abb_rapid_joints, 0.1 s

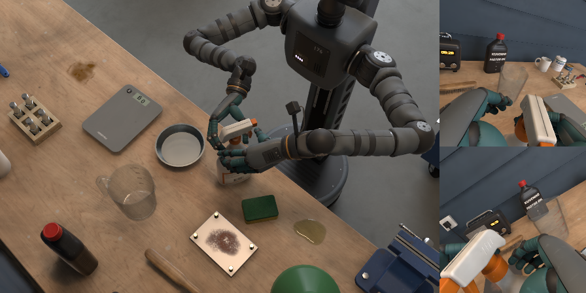R joints 73 31 -62 123 -156 74 -45, 503 44 183, 42 83 -37, 89 -45 0, 50, tips 15 15 124, 21 79 126, 4 80 125, -12 80 122, -27 82 109. L joints 111 55 -94 95 121 -43 45, 505 69 213, -12 -78 -62, -99 15 0, 96, tips 15 12 123, 21 -106 124, 4 -106 125, -13 -107 122, -28 -104 102. Torso joints 644. Camera 957 468 1232, -35 -37 -86, -69 72 -3
T_ROB_R: MoveAbsJ [73.0,31.1,-62.4,122.9,-155.6,74.1,-44.9], vmax, fine, tool0;
T_ROB_R: g_MoveTo 49.7;
T_ROB_R: Set_thumb [15.1,14.9,124.2];
T_ROB_R: Set_index [21.0,79.1,125.5];
T_ROB_R: Set_middle [4.1,80.0,125.3];
T_ROB_R: Set_ring [-12.4,80.1,121.7];
T_ROB_R: Set_little [-27.2,82.1,109.5];
T_ROB_L: MoveAbsJ [111.2,54.6,-94.3,94.8,120.9,-43.4,44.9], vmax, fine, tool0;
T_ROB_L: g_MoveTo 96.0;
T_ROB_L: Set_thumb [15.0,12.0,123.1];
T_ROB_L: Set_index [21.1,-105.7,124.2];
T_ROB_L: Set_middle [4.0,-106.2,125.3];
T_ROB_L: Set_ring [-12.5,-106.9,121.5];
T_ROB_L: Set_little [-28.1,-104.4,102.2];
Set_torso [644.4];

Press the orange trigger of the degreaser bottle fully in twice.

T_ROB_R: MoveAbsJ [73.0,31.2,-62.4,123.0,-155.5,74.1,-44.9], vmax, fine, tool0;
T_ROB_R: g_MoveTo 36.9;
T_ROB_R: Set_thumb [15.1,23.9,124.2];
T_ROB_R: Set_index [21.0,70.1,125.5];
T_ROB_R: Set_middle [4.1,72.0,125.2];
T_ROB_R: Set_ring [-12.4,72.1,121.7];
T_ROB_R: Set_little [-27.2,75.1,109.5];
T_ROB_L: MoveAbsJ [111.2,54.6,-94.2,94.7,120.9,-43.4,44.9], vmax, fine, tool0;
